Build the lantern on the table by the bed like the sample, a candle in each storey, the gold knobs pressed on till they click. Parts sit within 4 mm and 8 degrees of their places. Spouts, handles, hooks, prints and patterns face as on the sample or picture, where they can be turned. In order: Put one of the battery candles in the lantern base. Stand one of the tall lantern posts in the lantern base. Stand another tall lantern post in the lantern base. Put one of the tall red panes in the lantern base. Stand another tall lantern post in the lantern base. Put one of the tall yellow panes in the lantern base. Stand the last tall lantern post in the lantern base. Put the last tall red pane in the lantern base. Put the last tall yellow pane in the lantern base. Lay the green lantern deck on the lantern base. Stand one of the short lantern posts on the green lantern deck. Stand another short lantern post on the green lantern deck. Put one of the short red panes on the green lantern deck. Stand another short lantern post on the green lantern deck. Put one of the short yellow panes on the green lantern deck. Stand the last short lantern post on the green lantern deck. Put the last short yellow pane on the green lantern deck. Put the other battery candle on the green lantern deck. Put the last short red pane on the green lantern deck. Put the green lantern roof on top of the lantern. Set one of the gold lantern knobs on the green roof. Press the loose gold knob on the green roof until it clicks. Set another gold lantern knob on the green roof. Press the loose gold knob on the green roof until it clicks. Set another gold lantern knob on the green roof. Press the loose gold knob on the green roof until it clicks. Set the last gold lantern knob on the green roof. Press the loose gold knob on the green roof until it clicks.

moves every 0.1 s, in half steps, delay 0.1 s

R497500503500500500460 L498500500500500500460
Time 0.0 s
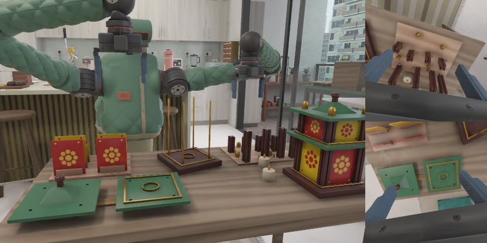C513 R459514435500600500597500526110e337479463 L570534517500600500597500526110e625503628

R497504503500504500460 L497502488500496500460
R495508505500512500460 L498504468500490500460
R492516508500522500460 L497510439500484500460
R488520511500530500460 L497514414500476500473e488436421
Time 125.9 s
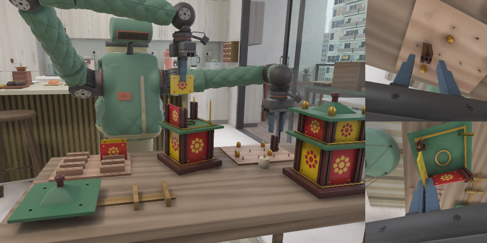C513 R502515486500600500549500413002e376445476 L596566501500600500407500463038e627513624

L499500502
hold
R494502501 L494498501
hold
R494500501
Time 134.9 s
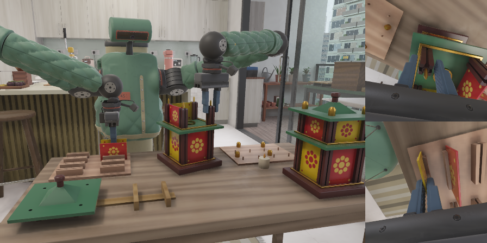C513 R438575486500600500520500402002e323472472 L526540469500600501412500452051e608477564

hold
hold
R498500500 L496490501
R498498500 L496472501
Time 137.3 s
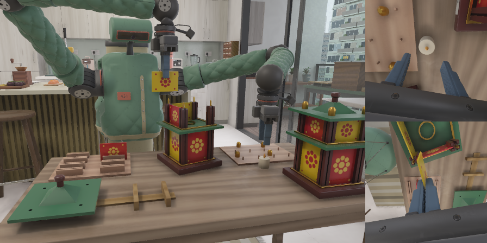C513 R493511469499600501541501409002e367445476 L574569464500600500498500400053e618491580

R598496471500488498500e610518486 L499528502500498500500
R589510475498490499500
R567524481498492499500
R536530489
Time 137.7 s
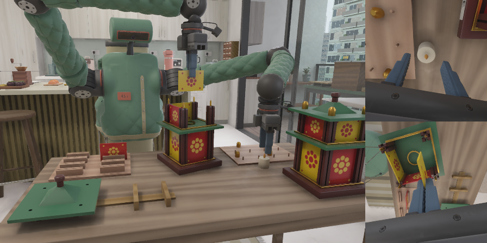C513 R513512463500600500548500412002e386449474 L574573464499600500499500400053e619493580

R511526495500498498500
hold
R497502503
hold
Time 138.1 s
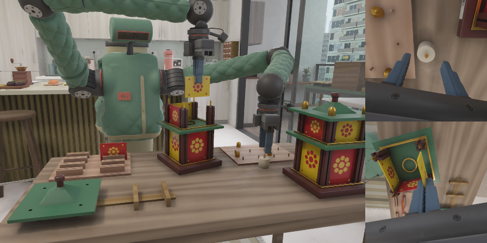C513 R514515462500600500549500413002e388451473 L573572464500600500498500400053e619493580

R499502502
R498508500 L498510500
R498520500499500502500 L498524500
R496530501497500505500 L498536500e505534486
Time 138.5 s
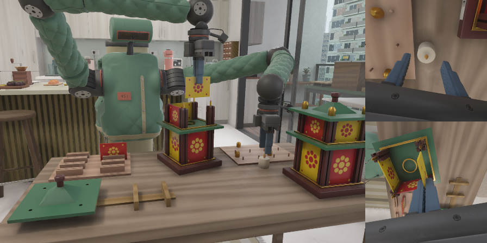C513 R515517462500600500549500413002e388451472 L574574464500600500498500400053e619493579

R499534502497500505500 L499542502e507544488
R499530502 L499540504e503530487
R497524503499500502500 L499528502
R497514503500500500500 L496514501
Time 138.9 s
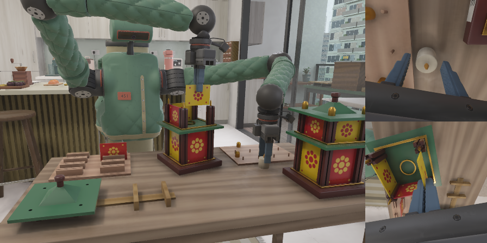C513 R515523462497600498549500413002e390452472 L574582464499600500498500400053e620499579

R499506504501500498500
R501504504501500496500
R500506502501500496500
R499512502
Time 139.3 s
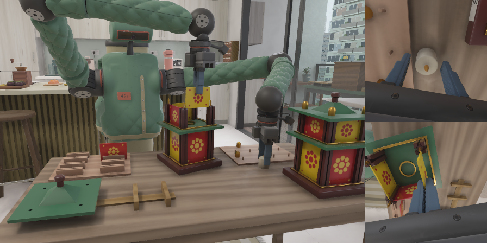C513 R515524463499600499549500413002e390453471 L574583464500600500498500400053e620500578

R496518501503500497500
R496530501
R496544501e512522489
R496552501
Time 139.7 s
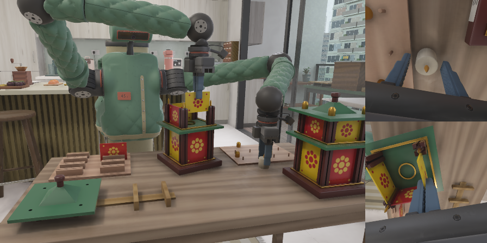C513 R515531463500600501549501413002e389456469 L574583464500600500498500400053e620500578

R498552500
R496546501
R496532501 L498500500
R496518501
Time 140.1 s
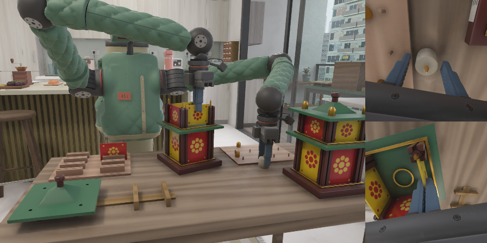C513 R515540462500600501549501413002e390460467 L574583464499600500498500400053e620500578

R499508502
R499502502
hold
hold
R498502500500500500518 L498500500500500498460
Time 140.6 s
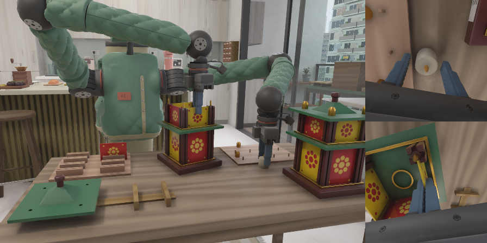C513 R515540463500600501549501413002e390460467 L574583464500600500498500400053e620500578

L499500502500500498460
L499500502500500500460
L499500502500500500463
L498500500
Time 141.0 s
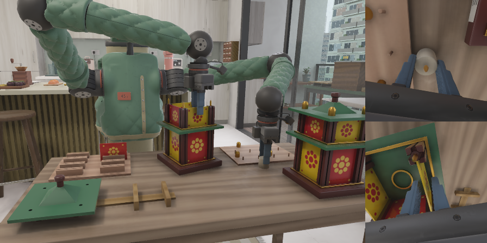C513 R515541462500600501549501413020e390461467 L574583464500600500498500400035e620500578

R497500503
R497490503
R498470500 L499496502
R490448502e499482511 L497488503
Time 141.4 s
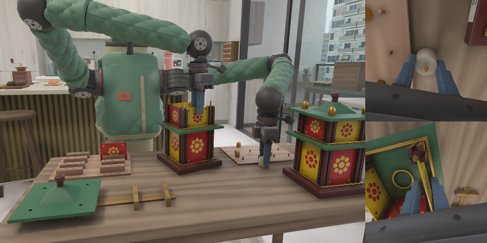C513 R515538462500600501549501413020e390460467 L574583464500600500498500400035e620500578

R477432506498502499500e485472514 L496472501
R449442511498506499500e459474510 L494450501500502500500
R415468514500510500500e429482506 L492424502
R392506515502512500500e416496501 L486410503500506500500
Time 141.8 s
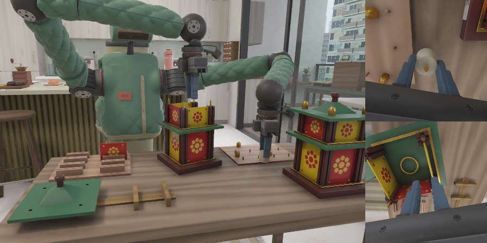C513 R505527464500600500545500411020e379453470 L573573464500600500498500400035e620497580

R390528516500512500500 L478400504500510500500
R395540517500512500500 L468400504500514500500e490466494
R393546519500514502500 L460400506500518500500e486462487
R395548519500514502500 L451406509500522500500e483460482
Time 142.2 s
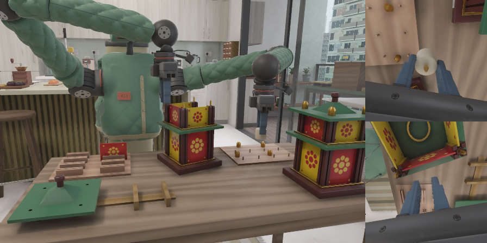C513 R482534468501600500537500407020e358453471 L567552465500600500488500401035e618490581

R393548519500512502500 L439410512500526500500e482462480
R397550516500512500500 L431418512500530500500e479460474
R399552516500512500500 L423426514502534500500
R401558515500512500500 L419434513502536500500
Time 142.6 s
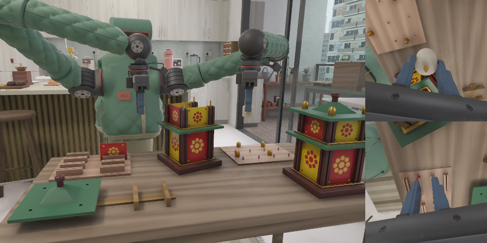C513 R461545471500600500528499404020e338457474 L553534467500600500466500406035e615481578

R407564516500510500500e428530508 L419444513500536500500
R415572516500510502500e437532506 L417450513500538502500
R431574513500508502500e452536500 L417454515500538502500
R453566508500506500500e472534495 L417458513500538500500
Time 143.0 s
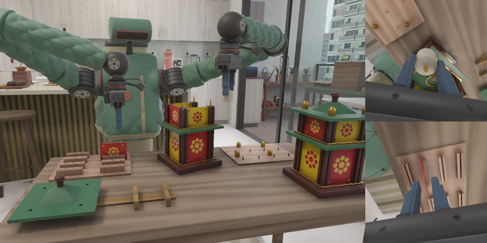C513 R444559474500600500521500402020e324464475 L536523470500600500443500418035e610475572

R474552505e490522492 L417462513500538500500
R490530502e502514491 L417468513500536500500
R497516503 L417476515500536502500
L423490514500534502500e470482456
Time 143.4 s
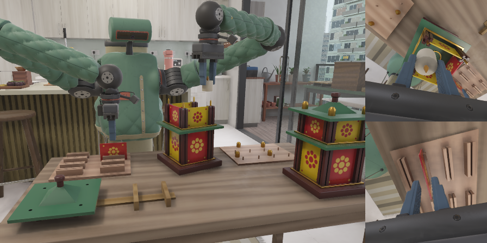C513 R440567474500600500520500402020e322467475 L519516472500600500423500437035e605470565

L429508512500532500500e472488456
L447524510500524500500e480498462
L470530506500514500500
L491524504
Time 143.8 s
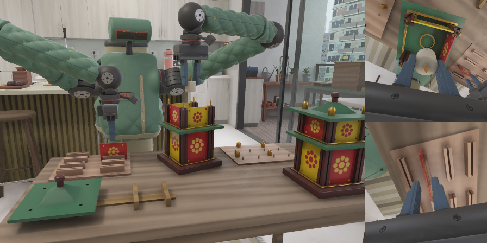C513 R440567474500600500520500402020e322467474 L508519474500600501413500451035e601469559

L497512503
hold
L499500502
hold
R498508500 L500512502
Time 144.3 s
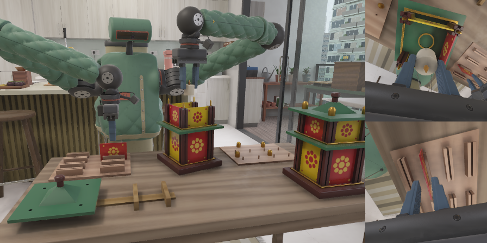C513 R440567474500600500520500402020e322467474 L508521474500600500412500452035e601469559

R500520500 L500532500
R500532502 L500558500e502520485
R499536502 L500580500498500499500e504526484
R499532502 L499582502e504530483
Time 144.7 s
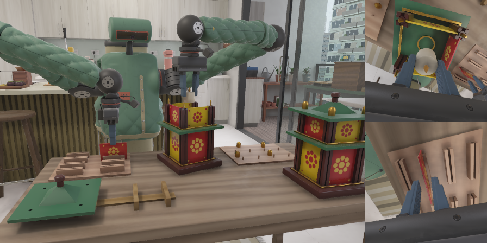C513 R440572474500600500520500402020e324469473 L508532474500600500412500452035e603473557

R498522500 L499570502e504530483
R499514502 L499552502e502522485
L499536502
L499524502
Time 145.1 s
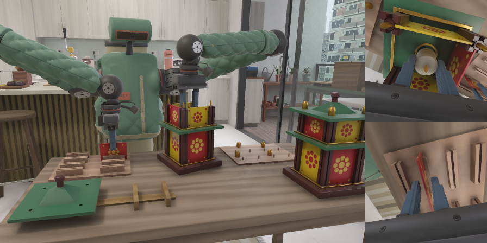C513 R440575474500600500520500402020e324471472 L508543474500600499412500452035e604478555

R498502500 L499520502
L499514502
hold
hold
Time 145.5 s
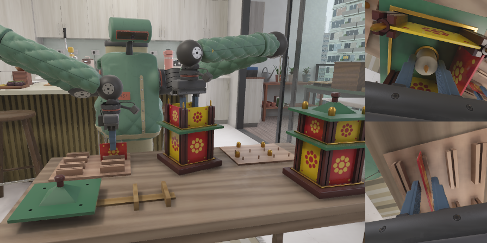C513 R440575474500600500520500402020e324471472 L508546474500600499412500452035e604479555

hold
R499500502500500500480 L498502500500500500516
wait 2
L499500502
hold
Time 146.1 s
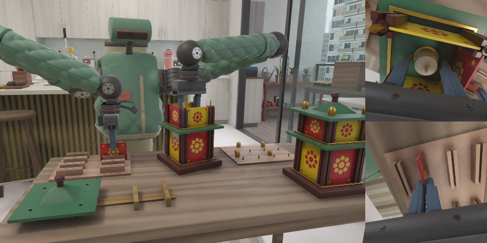C513 R440575474500600500520500402002e324471472 L508546474500600499412500452051e604479555

hold
L499490502
R500498502 L499472502
R500488502 L501454504e493480504
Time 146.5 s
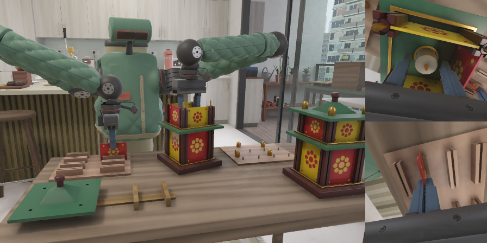C513 R440575474500600500520500402002e324471472 L508544474500600499412500452051e604479555

R498474500 L508442508e495474512
R499454502 L526450522
R500434502 L555480544
R509418502500504500500e495464522 L575516559e546536575
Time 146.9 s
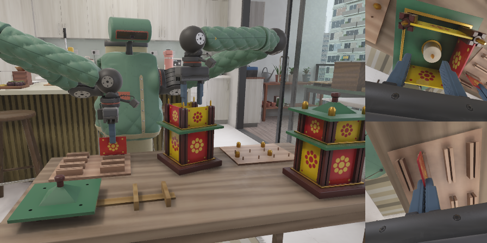C513 R440566474500600500520500402002e322467474 L514535479500600499412500452051e608477564

R517402504500508502500e505454526 L582538562e549544578
R528392505500512500500e516448523 L582546562e544550584
R538396505500518500500e529448517 L579550560e542554582
R551402506500524500500e549446512 L577552561e538556585
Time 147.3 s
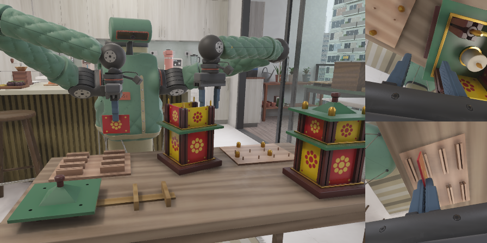C513 R446544475500600500511500401002e324456480 L531543491500600499412500452051e618487583

R566410506500530500500e565444510 L577552561e534558586
R574424508500534500500e577446509 L575552557e528558584
R581432508500538500500e585446509 L575556557e524560585
R584444507500540500500e591450508 L572562556e519560584
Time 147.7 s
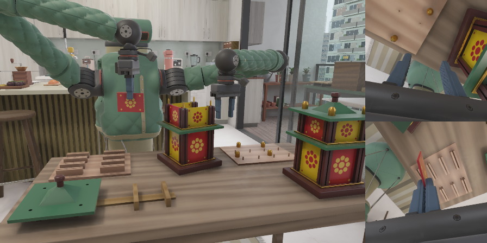C513 R461527476499600500487500401002e339444483 L548555503500600499412500452051e625501603

R584456507500540498500e591456510 L565568553e514558579
R583464508500540498500 L555572546502500500500e509552568
R584464507500540498500 L544576536e505544552
R584464507500540500500 L529566524
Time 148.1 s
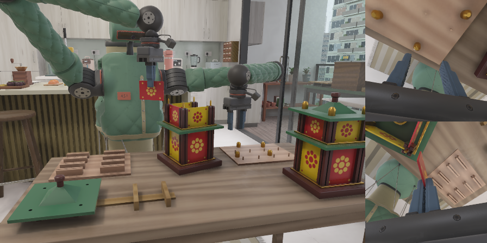C513 R480518477500600500458500409002e357435486 L560570513500600500412500452051e627512619

R584468507500540500500 L514550513
R583470508500538498500 L503528505
R581470508498538499500e595472523
R581474510498540500500e600474526 L496502501
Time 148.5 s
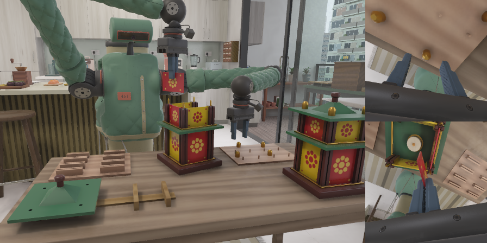C513 R498511479500600500434500425002e375428491 L563577514500600500412500452051e627515622

R585482511500540500500e602482526
R583498510500538498500e598492520
R572516506500534498500e590500514
R551530506500524498500
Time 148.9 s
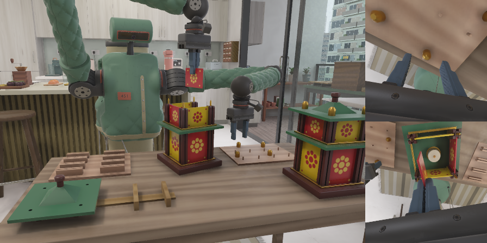C513 R516510480499600500416500446002e393425496 L563577514500600500412500452051e627515622

R526536504500514498500
R507526502
hold
hold
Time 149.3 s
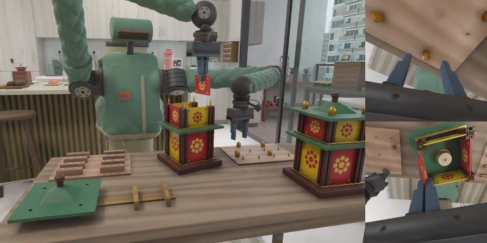C513 R520515481500600500413500451002e398426496 L562577514500600500412500452051e627515621

hold
hold
R498514500500500502500 L500500500500500500478
R496526501503500503500 L498500500
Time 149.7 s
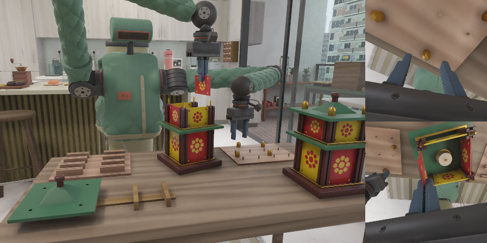C513 R520516481500600500413500451002e399426496 L563577514500600500412500452045e627515622

R496532501505500503500
R498532500504500501500
R498526500
R496520501
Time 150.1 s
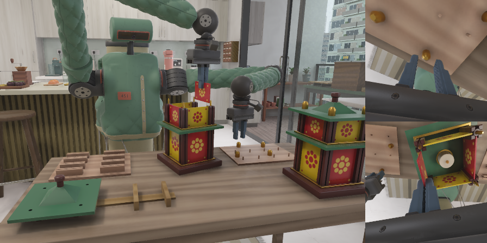C513 R520522480498600503413500451002e400429493 L562577514500600500412500452029e627515621

R498512500
R500506498498500499500
R500504498
R498508500495500497500
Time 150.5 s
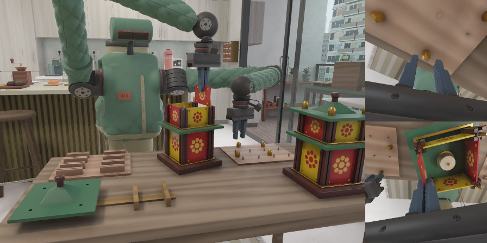C513 R520524480499600502413500451002e400429493 L562577514500600500412500452029e627515621

R497516503
R495524503
R497538503
R497548503e523516492
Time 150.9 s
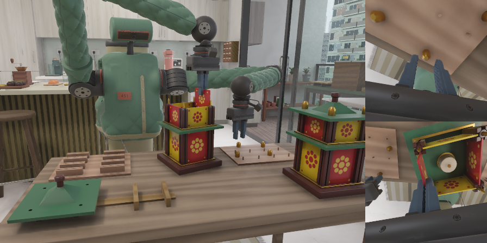C513 R520529480500600500413500451002e401430492 L562577514500600500412500452029e627515621

R497554503e527518491
R497550503e524518488
R497536503e519518487
R498524500e516514490
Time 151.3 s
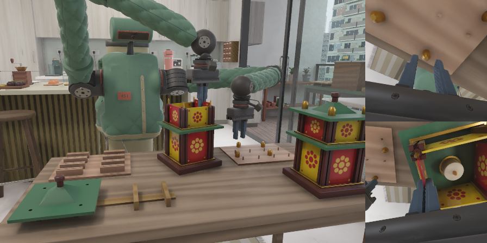C513 R520539481500600501413500451002e404432491 L563577514500600500412500452029e627515621

Re513512493
hold
R497502503
hold
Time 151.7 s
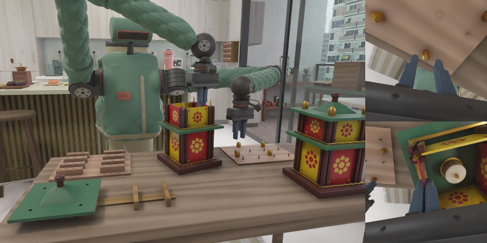C513 R520540480500600500413500451002e405433491 L562577514500600500412500452029e627515621

R499502502500500500538
R498502500
hold
hold
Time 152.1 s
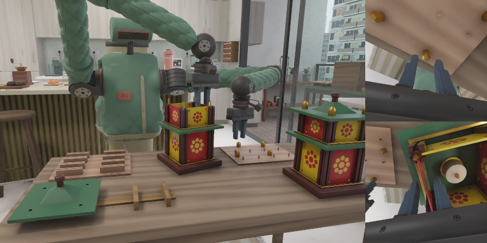C513 R520541480500600500413500451040e405433491 L562577514500600500412500452029e627515621

R497496503
R497480503
R496460501
R490438494500502498500
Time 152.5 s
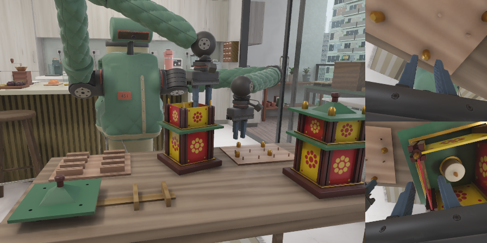C513 R519536480500600500413500451040e403431491 L562577514500600500412500452029e627515621

R480424487
R456428464500504500500
R434448445500506500500
R420478430500508500500
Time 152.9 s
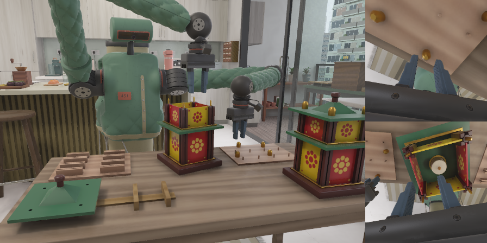C513 R511522473500600500411500454040e391428492 L562577514500600500412500452029e627515621

R415500427500508500500e442510484
R413516425500508500500
R416524429498508500500
R415530427499508502500
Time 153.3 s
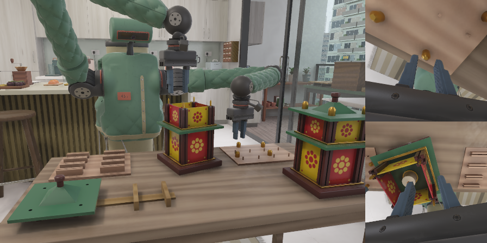C513 R494525457501600500409501459040e376430488 L562577514500600500412500452029e627515622

R416530429500508502500
R415532427500508500500e451524477
R416532429500508500500e444540467
R413530427498508500500e435558457
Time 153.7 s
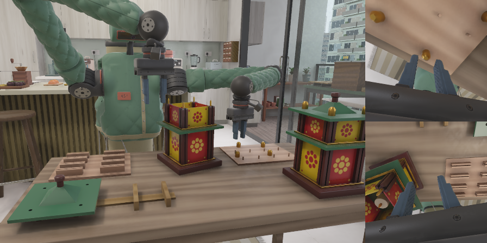C513 R477531442500600500407500464040e363436484 L562577514500600500412500452029e627515622

R413532425498508500500e436562459
R415530427500508500500e436568461
R416530429500508500500e442564465
R415534427500508500500e440570468
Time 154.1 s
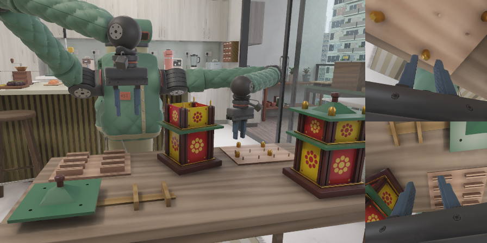C513 R459537426500600501405500470040e347449477 L562577514500600500412500452029e627515622

R418534428498508500500e445568471
R418538430498508500500
R418540430498508500500
R423548433500506500500e459570475
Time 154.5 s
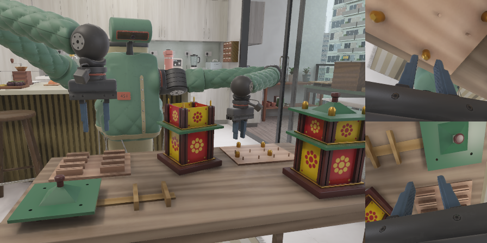C513 R442545411500600500403500475040e335461473 L562577514500600500412500452029e627515622

R426556436500506500500e463576475
R435568447500506500500
R450568457498506500500
R471556476
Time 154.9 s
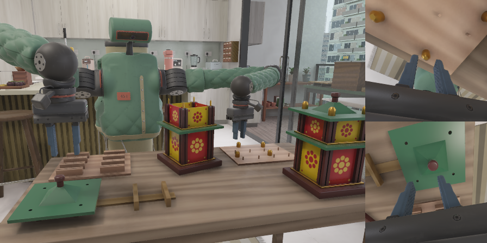C513 R428558399500600500402500480040e327473469 L562577514500600500412500452029e627515622

R487538491
R496520499
hold
hold
